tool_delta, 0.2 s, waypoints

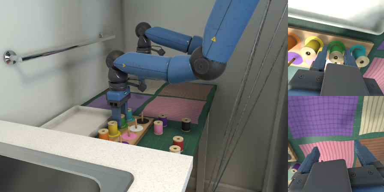R -5 324 1115, 0 100 0, 27 0 96, 94. L -98 395 820, 0 100 0, 35 0 93, 45. Base. Camera 437, -1 35 94, 100 3 0

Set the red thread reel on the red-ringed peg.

L500500489 B500500500
